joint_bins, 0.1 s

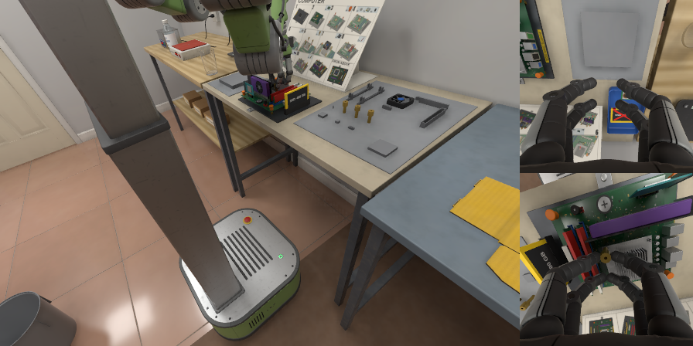R joints -44 7 18 83 127 139 96, 389 98 871, 0 0 -100, 26 97 0, 13, tips 18 -15 145, 18 14 146, -18 8 145, -18 -7 145. L joints 28 -11 67 54 125 142 5, 460 398 952, 0 0 -100, 4 100 0, 28, tips 18 22 146, 18 -22 147, -18 -23 147, -18 22 146. Torso joints 777. Base. Camera -132 -549 1193, 37 65 -66, 80 -59 -13

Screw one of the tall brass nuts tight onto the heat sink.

127 127 131 125 131 124 94 24 128 126 129 128 127 129 128 130 129 128 127 129 128 128 128 128 128 128 128 56 128 128 128 128 128 128 128 128 128 128 128 128 128 128 128 128
